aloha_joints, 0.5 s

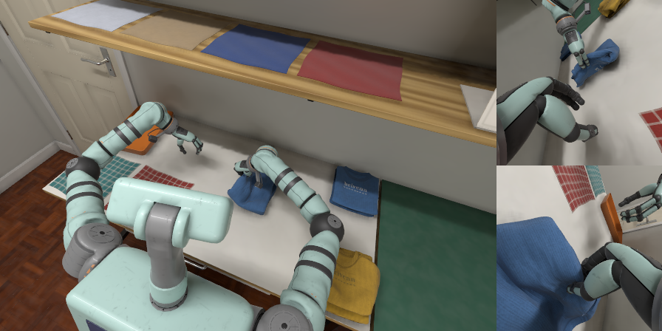R joints 92 31 -61 76 100 -69 -16, 617 58 871, 33 -5 -94, 1 100 -5, 2, tips 10 27 104, 18 41 105, 3 43 108. L joints 68 71 -32 84 136 -90 -17, 590 278 934, 3 -8 -100, -37 93 -9, 38, tips 13 -14 104, 17 -64 105, 3 -65 105. Torso joints 145. Base. Camera 4 -168 1641, 64 22 -74, 38 -92 5
[1.192, 1.234, -0.567, 1.463, 2.379, -1.574, -0.293, 0.47, 0.013, -0.014, 0.104, 0.017, -0.064, 0.105, 0.003, -0.065, 0.105, 1.611, 0.533, -1.069, 1.325, 1.741, -1.200, -0.274, 0.03, 0.010, 0.027, 0.104, 0.018, 0.041, 0.105, 0.003, 0.043, 0.108, 0.145, 0.000, 0.000, 0.000]

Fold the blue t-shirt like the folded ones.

[1.212, 1.191, -0.586, 1.473, 2.350, -1.562, -0.276, 0.46, 0.013, -0.014, 0.104, 0.017, -0.064, 0.105, 0.003, -0.065, 0.105, 1.617, 0.607, -1.028, 1.381, 1.805, -1.229, -0.277, 0.00, 0.018, 0.069, 0.080, 0.014, 0.015, 0.088, 0.005, 0.024, 0.096, 0.145, 0.000, 0.000, 0.000]
